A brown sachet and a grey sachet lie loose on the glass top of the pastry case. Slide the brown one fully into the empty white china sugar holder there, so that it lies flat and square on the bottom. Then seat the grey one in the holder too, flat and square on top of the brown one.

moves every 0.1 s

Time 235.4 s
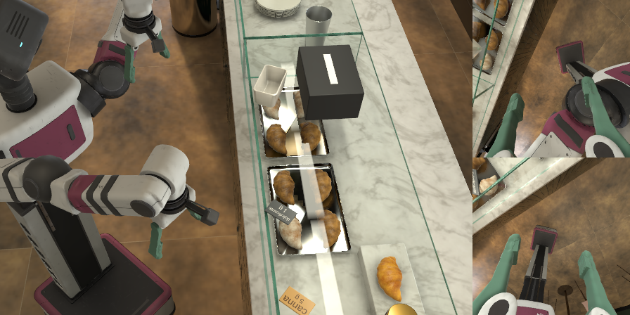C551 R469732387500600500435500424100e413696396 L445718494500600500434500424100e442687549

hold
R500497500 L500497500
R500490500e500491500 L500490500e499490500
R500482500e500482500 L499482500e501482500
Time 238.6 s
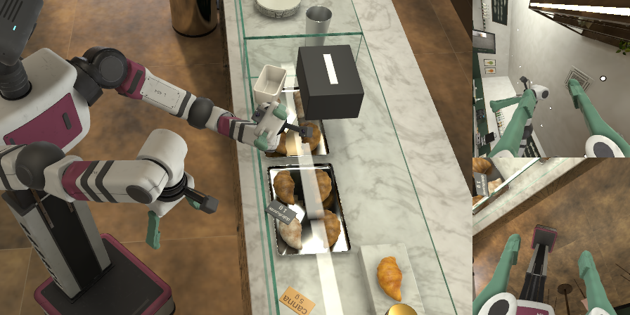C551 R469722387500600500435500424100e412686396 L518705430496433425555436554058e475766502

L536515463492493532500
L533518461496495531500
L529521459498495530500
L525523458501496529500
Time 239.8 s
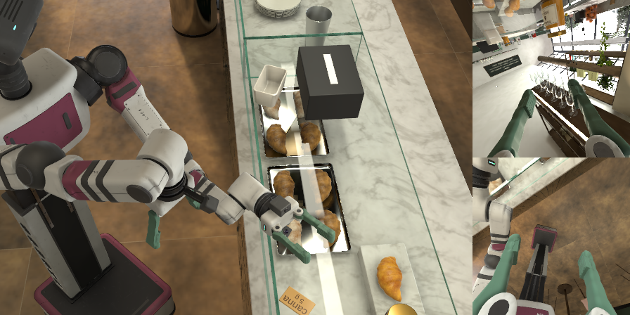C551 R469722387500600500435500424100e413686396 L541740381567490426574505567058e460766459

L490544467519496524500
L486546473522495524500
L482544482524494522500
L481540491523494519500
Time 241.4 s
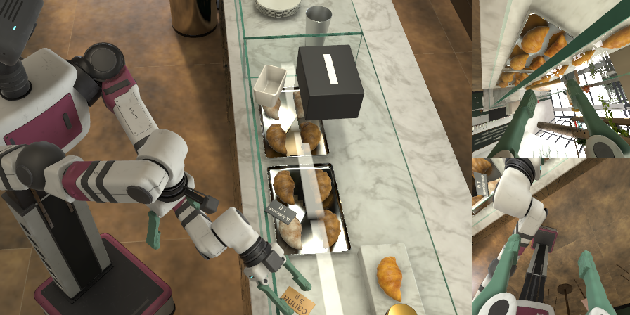C551 R469722387500600500435500424100e413686396 L533774370565557450561500579054e456749442

L502504499
hold
hold
hold
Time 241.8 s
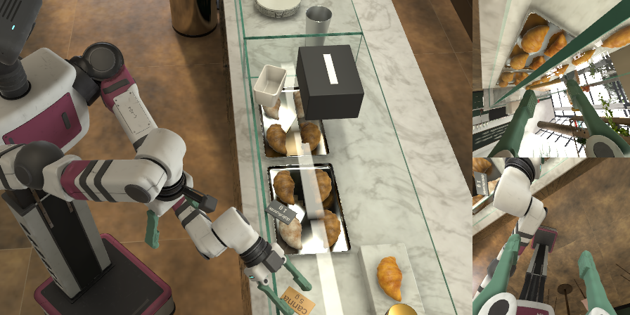C551 R469722387500600500435500424100e413686396 L533774370565557450561500579054e456748442

hold
L502503499500500501490
L502502499500499501490
L502502499500499500490
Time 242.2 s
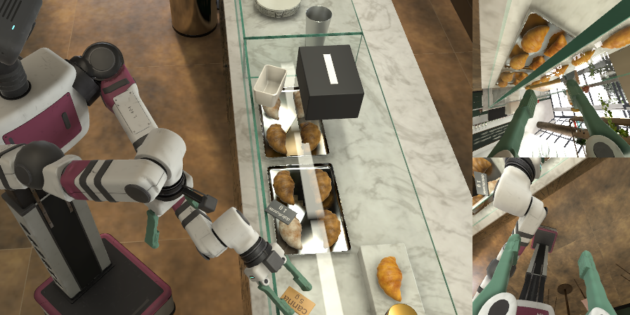C551 R469722387500600500435500424100e413686396 L533774370565557450561500580052e456748442

L502502499500500500500
L501502499500501501487
hold
L501502499500500500500
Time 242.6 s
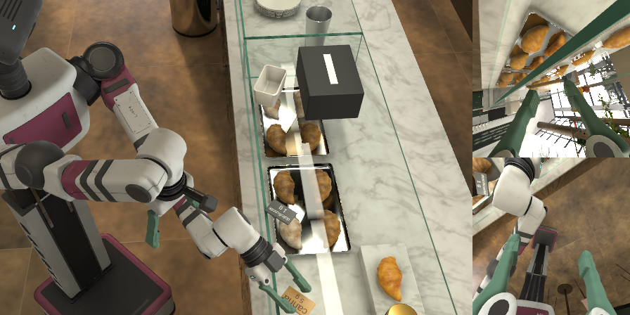C551 R469722387500600500435500424100e413686396 L533774370565557450561500579044e456747442

hold
hold
hold
L500502499
L500502499500500500495
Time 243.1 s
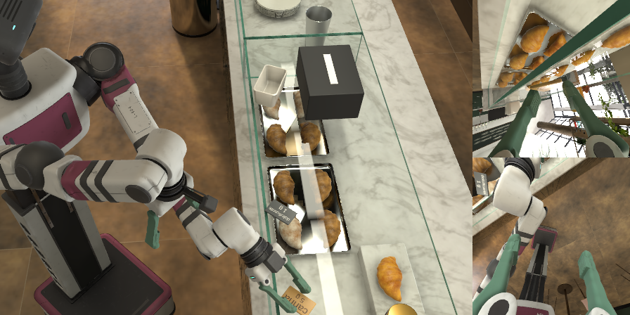C551 R469722387500600500435500424100e413686396 L533774370565557450561500579040e456747442

hold
hold
L502494502500499501500
L506487507501497501500
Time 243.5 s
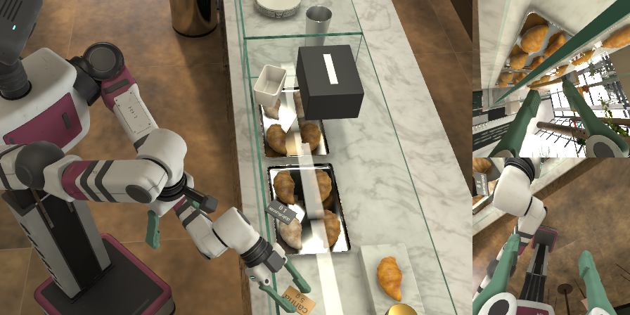C551 R469722387500600500435500424100e412686396 L533773371565557450561500580040e456748442

L514485520502492502500
L520487534503486502500
L523490543503483502500
L524492547503481503500
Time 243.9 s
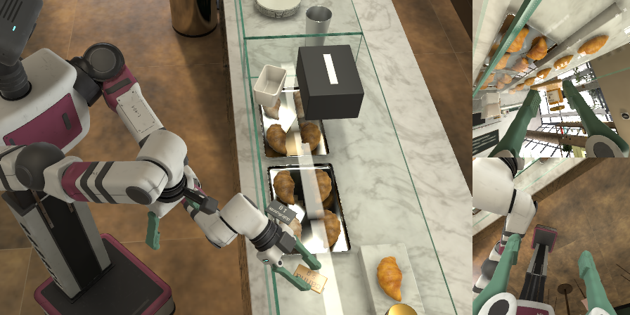C551 R469722387500600500435500424100e412686396 L541768384571561465545499589040e460747445

L523494548503480503500
L520495549502479502500
L517496550502478501500
L515496551502478500500
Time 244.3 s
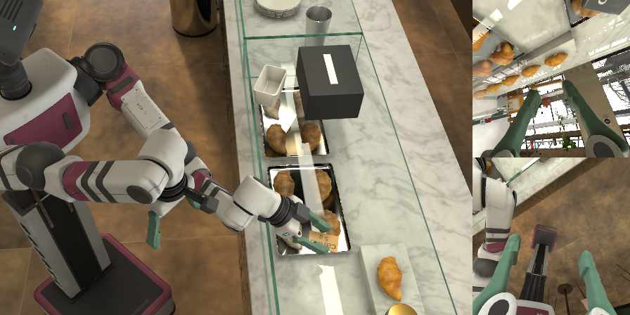C551 R469722387500600500435500424100e413686396 L550765406576564490515497599040e465748449

L512496552501478500500
L509497553500477500500
L507497553501476499500
L505499553501476498500
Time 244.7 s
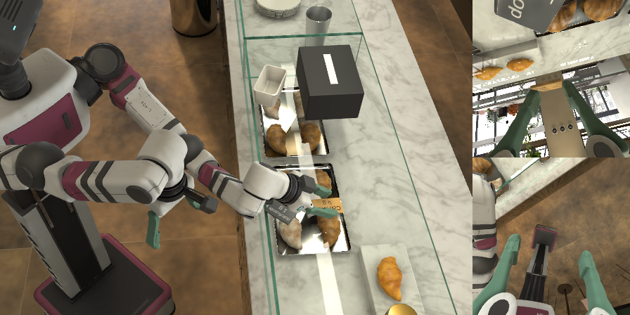C551 R469722387500600500435500424100e413686396 L555764429575564517481497598040e469750455

L503501553500476496500
L500504552500476495500
L498512546501478496500
L498518536501482496500
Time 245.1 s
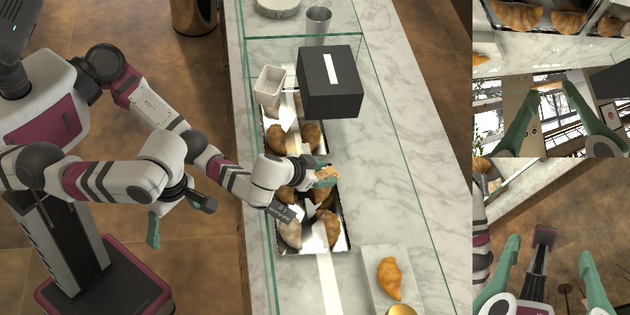C551 R469722387500600500435500424100e413686396 L555766451568560542448499585040e472754461

L498519522501489497500
L498517509500495499500
L499512502
L499507500500500500518
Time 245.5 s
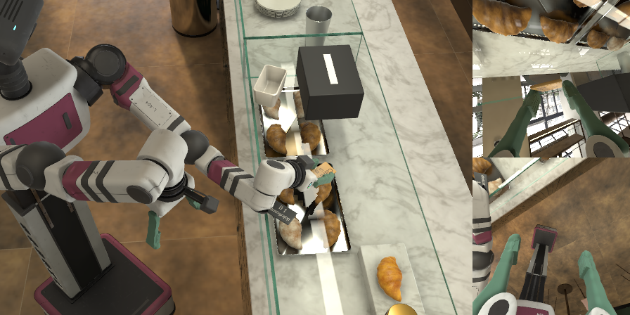C551 R469722387500600500435500424100e413686396 L554773458565558550439500579040e471757463

hold
hold
hold
hold
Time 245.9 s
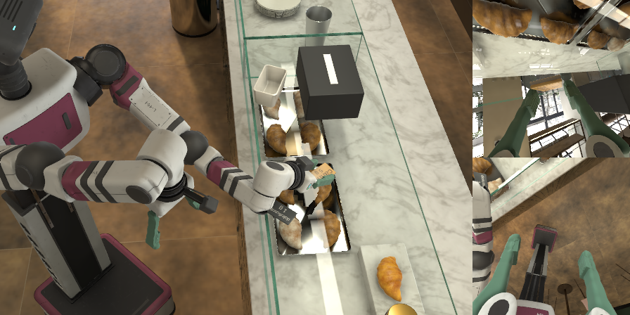C551 R469722387500600500435500424100e412686396 L554774457565557550439500579048e471757463

hold
hold
L500501501
hold
hold
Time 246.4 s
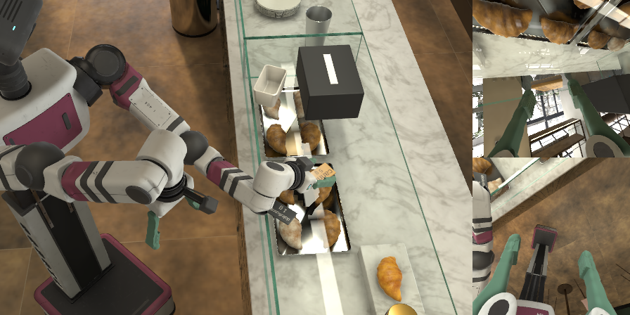C551 R469722387500600500435500424100e412686396 L554774457565557550439500579058e471757463

L501491501499499500528
L501481502495497500500
L504478505483491499500
L506481508472484498500
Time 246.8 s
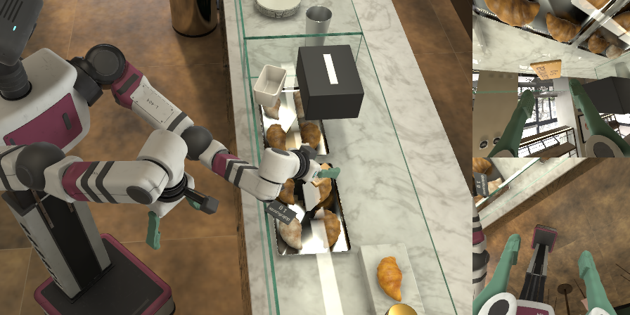C551 R469722387500600500435500424100e413686396 L556767459561565545431515571065e474753464

L506488508466479499500
L505495506464477500500
L504499503464476502500
L503500500464475504500
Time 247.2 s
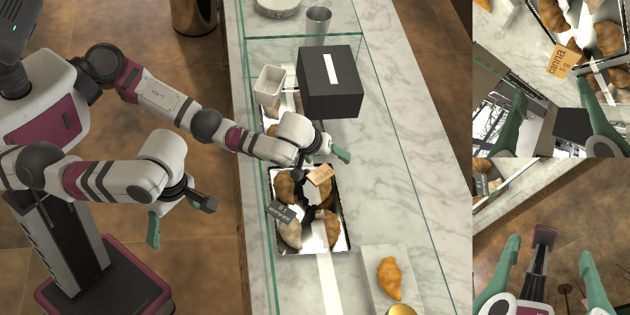C551 R469722387500600500435500424100e413686396 L558765461548585523413542526086e481745471

L500500498466474506500
L497499496467473508500
L495499494467472510500
L494501493469473512500
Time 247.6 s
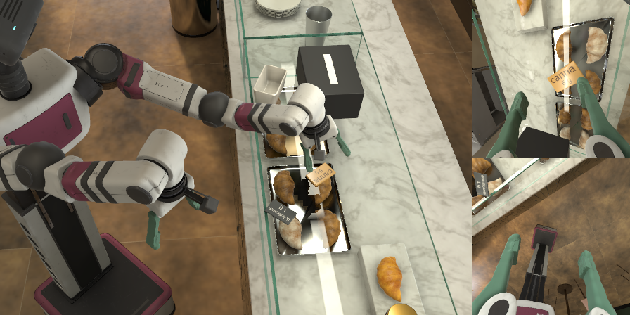C551 R469722387500600500435500424100e413686396 L557765459532594494410529468086e486740480

L492509492472474514500
L492517493476477515500
L494520495485486510500
L497521498494494504500
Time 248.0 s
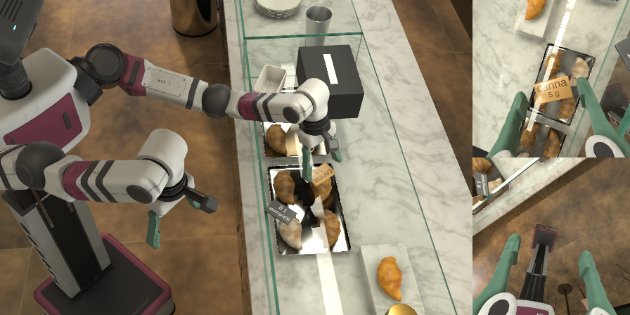C551 R469722387500600500435500424100e413686396 L554772457521594474421501439086e487741488

L499516499
L499509499
L499504500
hold
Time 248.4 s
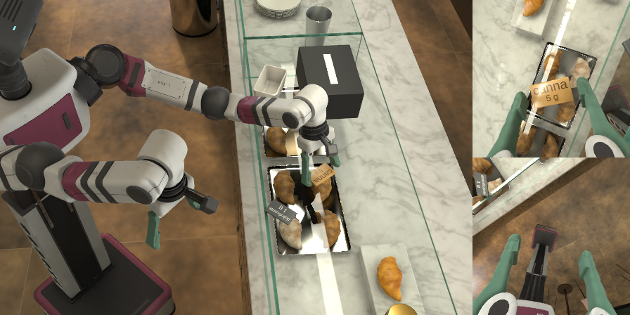C551 R469722387500600500435500424100e413686396 L554776457521594473421500439086e486744489

hold
hold
L500501500500500500479
L500502499
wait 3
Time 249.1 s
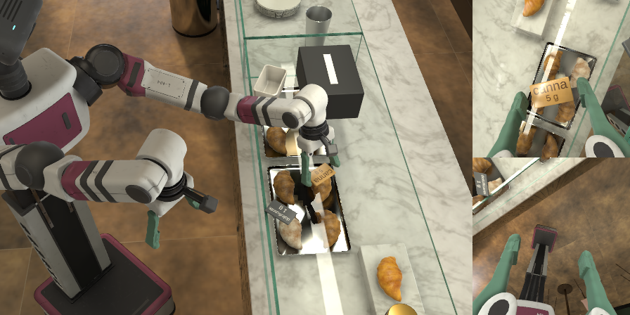C551 R469722387500600500435500424100e413686396 L554776457521594473421500439086e486744489

hold
hold
hold
hold
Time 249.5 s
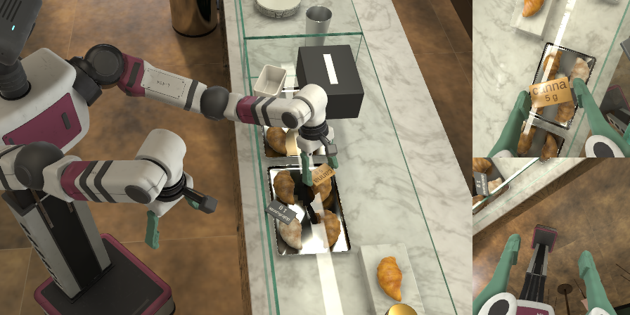C551 R469722387500600500435500424100e413686396 L553775456521594473421500439070e486744489

L502503501
L502503501500500500494
hold
L502502501
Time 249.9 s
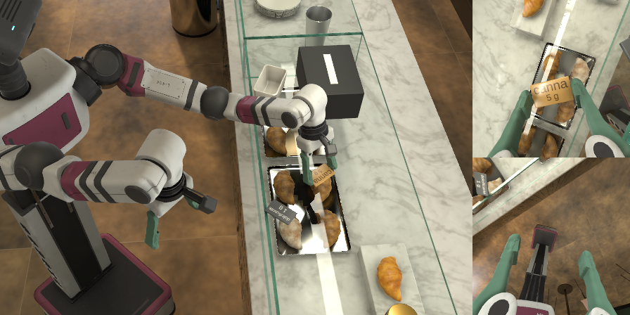C551 R469722387500600500435500424100e412686396 L553775456521594473421500439068e486744489

L502493501
L503482501
L504467503498499499500
L503457508497498499500
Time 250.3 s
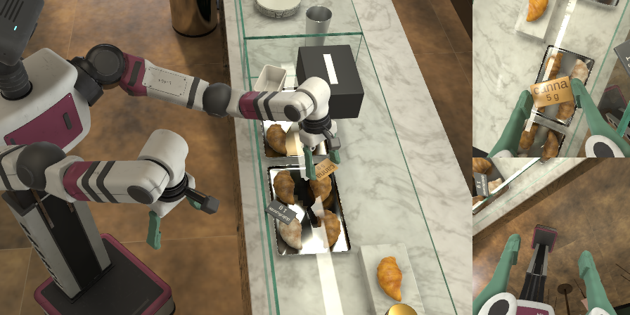C551 R470722387500600500435500424100e413686396 L555768457522593472421500438068e488740489

L501454517497496500500
L501455526496494501500
L501461535496493501500
L500469542496492502500
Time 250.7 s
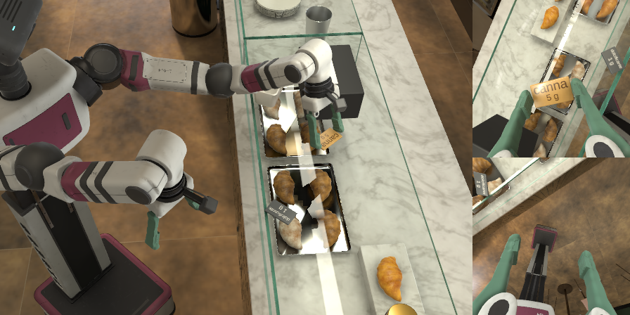C551 R469722387500600500435500424100e412686396 L555748468524592469427496432068e490729497

L497476546496491504500
L494481548497491504500
L491484549498490504500
L487487549499490504500
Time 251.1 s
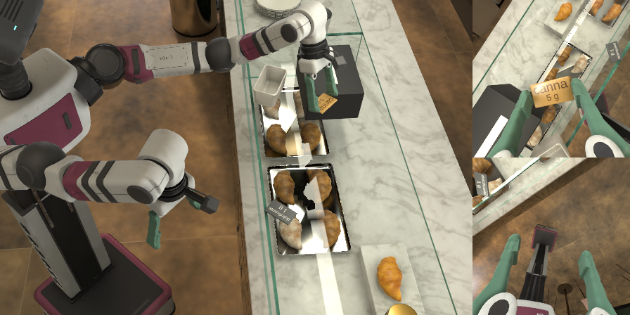C551 R469722387500600500435500424100e413686396 L553739489524592468438489422068e489723515

L483490549501491504500
L481493550503491505500
L477496549504490507500
L472501546506490508500
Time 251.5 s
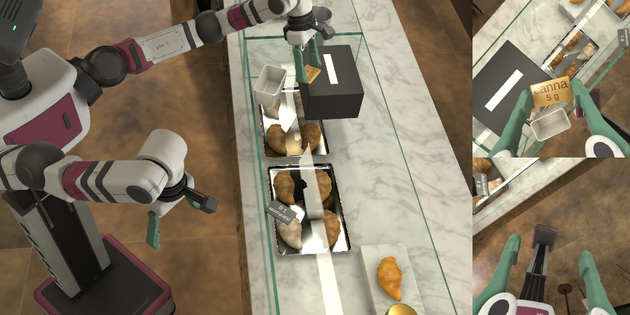C551 R469722387500600500435500424100e413686396 L544736511521594474451487413068e480717534

L467509540510491510500
L465518534513493513500
L467528525512495513500
L473535518511496512500
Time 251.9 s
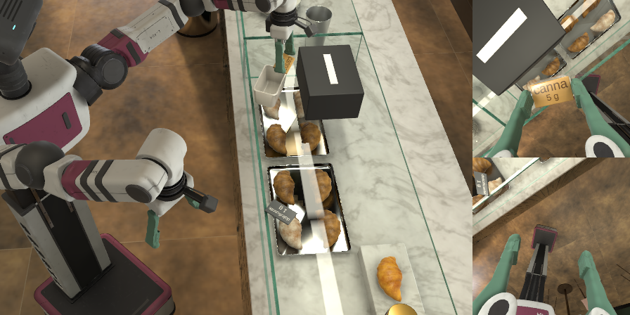C551 R469722387500600500435500424100e413686396 L530744526507599492463495407068e468705547

L480531512508498510500
L488523508505500507500
L493515505503500504500
L495509503
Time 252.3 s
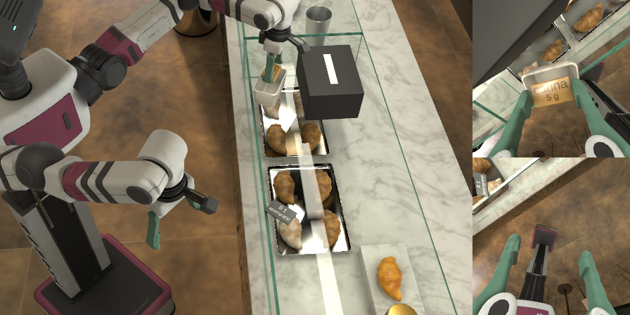C551 R469722387500600500435500424100e412686396 L524755530496600501465500406068e467703548

L497503502
L499500501500500500500
hold
hold
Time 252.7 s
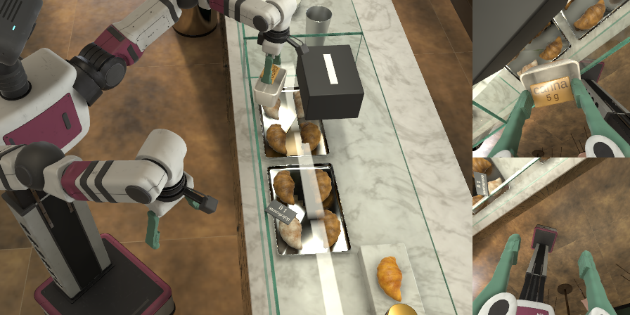C551 R469722387500600500435500424100e413686396 L523755531495600501465500406068e466702548

L501506498
L502512497
L502514498500501500500
L500514500
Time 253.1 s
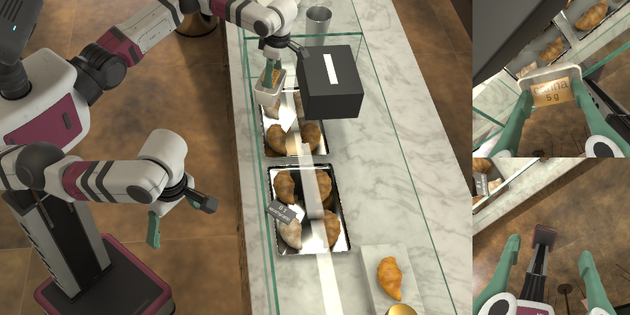C551 R469722387500600500435500424100e413686396 L524760530495600502465500406068e467708549

L499514500
L499514500
L499514500
L500514500
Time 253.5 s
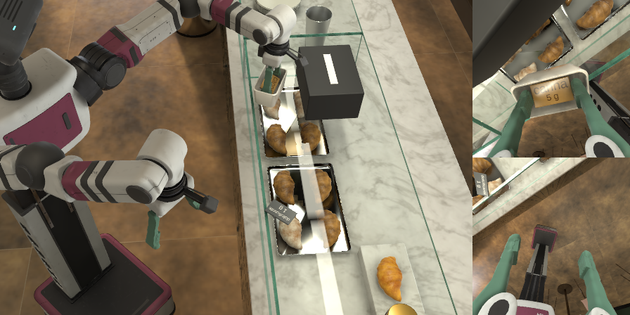C551 R469722387500600500435500424100e413686396 L524766530495600502465500406068e467711550

L500514500
L500513500
L499509500
L499505499500500500510
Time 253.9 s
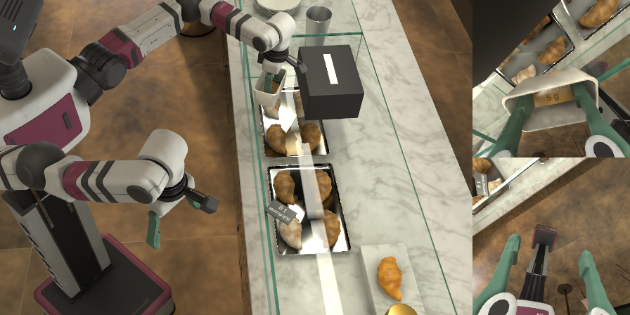C551 R469722387500600500435500424100e413686396 L524772530495600502465500406068e467715550

L500502500501500500505
L500500500
hold
hold
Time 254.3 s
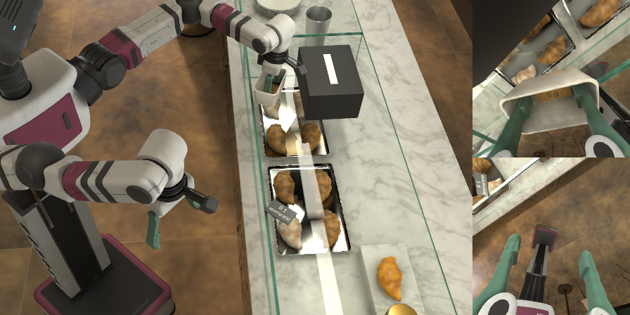C551 R469722387500600500435500424100e413686396 L524772530495600502465501407071e468716550

hold
L500500500500500500490
L500500500500500500490
L499499500500500500497
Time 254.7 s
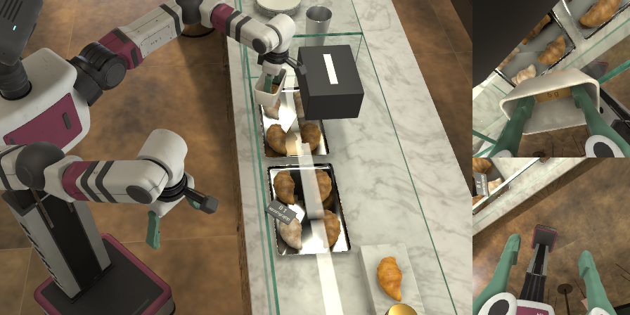C551 R469722387500600500435500424100e413686396 L524772530495600502465500406061e468717550

hold
hold
hold
hold
hold
